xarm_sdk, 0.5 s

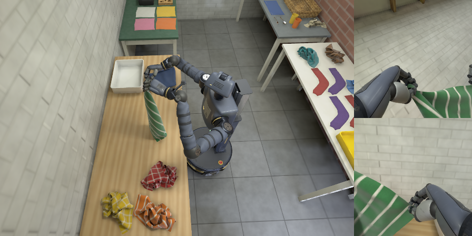R 519 -210 419, 55 45 -70, 83 -38 41, 0, tips 16 44 122, 20 56 126, 4 54 125, -13 49 121, -28 51 109. L 518 16 586, 60 -45 -66, -52 40 -75, 0, tips 14 -47 121, 22 -57 125, 4 -59 124, -13 -54 122, -28 -57 109. Base. Camera 481 768 1423, -9 -52 -85, -98 18 -1
right.set_servo_cartesian([518.7, -209.5, 418.8, 149.8, -35.9, 84.0])
right.set_gripper_position(0)
right.move_thumb(15.9, 43.9, 122.5)
right.move_index(20.5, 56.1, 125.7)
right.move_middle(4.3, 54.0, 125.1)
right.move_ring(-12.9, 49.4, 121.5)
right.move_little(-27.9, 50.9, 109.3)
left.set_servo_cartesian([517.6, 16.3, 585.7, -131.2, 0.1, -127.2])
left.set_gripper_position(0)
left.move_thumb(14.4, -47.3, 120.7)
left.move_index(21.7, -56.6, 124.7)
left.move_middle(3.6, -58.5, 123.9)
left.move_ring(-12.5, -54.4, 121.8)
left.move_little(-27.7, -56.6, 109.0)
base.move(0.0, 0.0, 0.0)

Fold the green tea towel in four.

right.set_servo_cartesian([489.9, -219.8, 482.8, 140.4, -22.5, 86.9])
right.move_thumb(17.9, 65.4, 112.2)
right.move_index(19.9, 40.3, 119.3)
right.move_middle(4.5, 46.8, 121.5)
right.move_ring(-12.9, 48.5, 121.4)
right.move_little(-27.8, 51.3, 109.4)
left.set_servo_cartesian([499.1, 43.5, 579.8, -129.4, 0.2, -122.0])
left.move_thumb(16.9, -57.7, 115.9)
left.move_index(20.6, -47.3, 121.1)
left.move_middle(4.0, -56.6, 123.4)
left.move_little(-27.7, -56.5, 109.0)
base.move(0.1, 0.0, 0.0)
